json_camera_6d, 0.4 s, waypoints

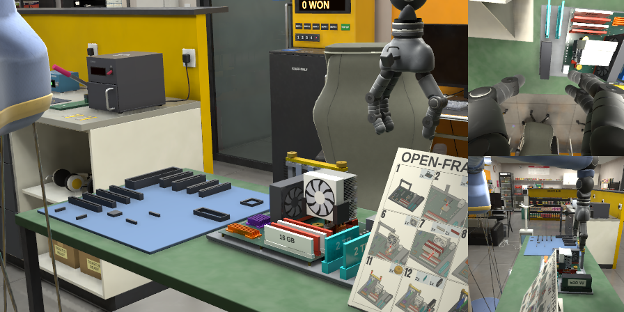R 345 -61 1456, 4 97 24, -68 -15 71, 80, tips 0 -52 177, 15 50 178, -15 50 178. Base. Camera 577, -4 -97 -24
{"arm": {"position": [0.345, -0.061, 1.456], "rotation": [-0.729, 0.187, -0.658, -0.684, -0.149, 0.714], "gripper": 0.080, "thumb": [0.000, -0.052, 0.177], "index": [0.015, 0.050, 0.178], "middle": [-0.015, 0.050, 0.178]}, "base": [0.000, 0.000, 0.000]}

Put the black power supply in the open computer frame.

{"arm": {"position": [0.345, -0.061, 1.455], "rotation": [-0.729, 0.180, -0.660, -0.683, -0.143, 0.716], "gripper": 0.079, "thumb": [0.000, -0.052, 0.177], "index": [0.015, 0.050, 0.178], "middle": [-0.015, 0.050, 0.178]}, "base": [0.000, 0.000, 0.000]}
